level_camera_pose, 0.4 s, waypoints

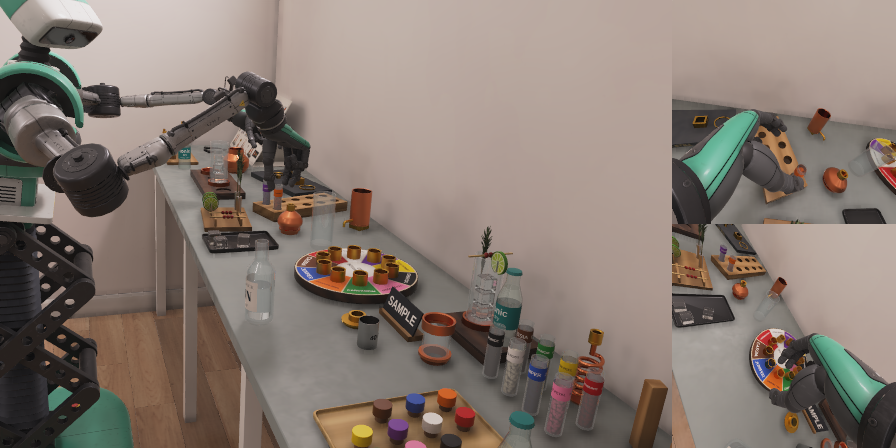R -91 320 1269, 0 100 0, 55 0 83, 40, tips 15 19 124, 23 74 125, 6 74 125, -10 40 66, -21 39 60. L -179 357 1868, 44 65 -62, -81 -2 -59, 77, tips 15 -1 125, 23 -93 125, 6 -93 126, -10 -40 66, -22 -40 59. Base. Camera 568, 2 30 95, 100 -7 0
R477580567500600500555500583040t500500500i500500500m500500500r500500500l500500500 L455589717544565438419498441077t500500500i500500500m500500500r500500500l500500500 B500500500

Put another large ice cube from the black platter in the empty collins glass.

L475596686543568440419499441076t499500500l500500499
